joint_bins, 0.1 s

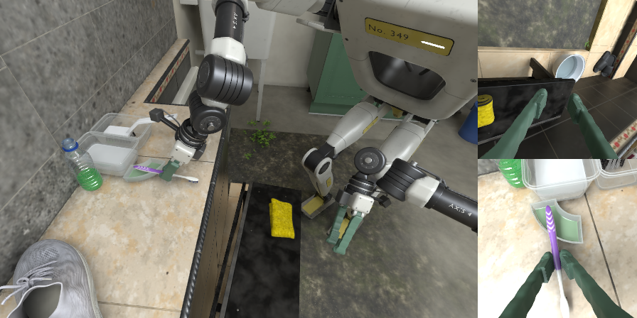R joints 144 4 -131 71 -69 -2 26, 779 -236 698, 33 -37 -87, -75 -66 0, 10. L joints 75 32 -86 123 -2 -105 36, 496 170 557, 57 24 -79, 55 60 58, 36. Torso joints 203. Camera 933 228 1200, -48 -53 -70, -77 64 3

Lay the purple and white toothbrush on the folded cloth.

133 129 131 131 124 130 127 14 128 128 128 128 128 128 128 74 128
